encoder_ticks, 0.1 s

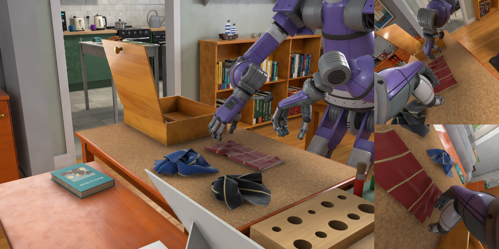R joints 58 27 -59 106 10 -98 42, 464 -125 817, -14 -39 -91, 98 7 -18, 45, tips 15 17 124, 21 77 125, 4 77 125, -13 77 122. L joints 55 45 -32 102 81 -79 -46, 456 162 899, 0 0 -100, -18 98 0, 31, tips 15 -24 125, 21 -70 125, 4 -70 125, -13 -70 122. Torso joints 454. Base. Camera 1264 825 1239, -53 -79 -30, -83 56 -1
2706,2354,1374,3252,2159,928,2523,45,15,17,124,21,77,125,4,77,125,-13,77,122,2678,2557,1679,3213,2975,1152,1526,31,15,-24,125,21,-70,125,4,-70,125,-13,-70,122,454,0,0,2048

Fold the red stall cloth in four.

2682,2398,1367,3293,2130,1030,2515,46,15,16,124,21,77,125,4,77,125,-13,78,122,2678,2557,1679,3214,2974,1152,1526,32,15,-24,125,21,-70,126,4,-70,126,-13,-70,122,454,0,0,2048
